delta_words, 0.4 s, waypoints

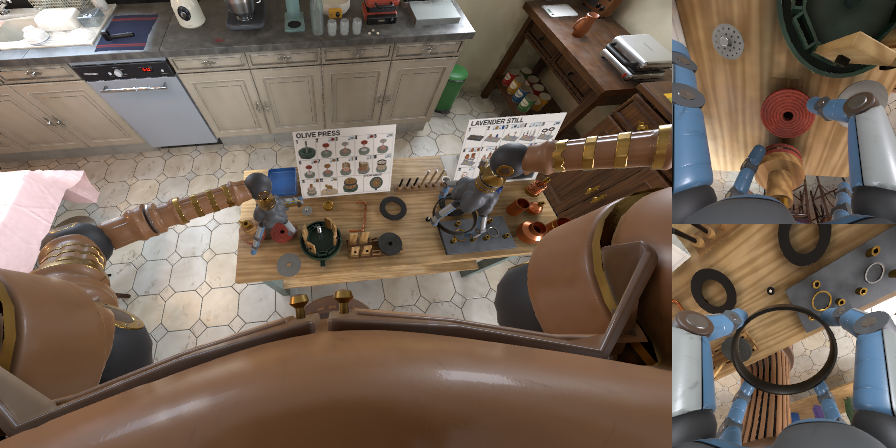R 417 721 372, 0 100 0, 37 0 -93, 140, tips 0 -79 180, 79 0 179, 0 80 179, -80 0 179. L -235 867 397, 0 100 0, 83 0 -56, 94, tips 0 57 179, 144 0 160, 0 -57 179, -146 0 157. Base. Camera 1743, 0 91 42, 100 0 0

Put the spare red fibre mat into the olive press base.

R up 1 close 15t499518499i467503496m498463496r538505495 L down 34 near 6 open 1t500501500i503500497m501500500r499500500 B500500500
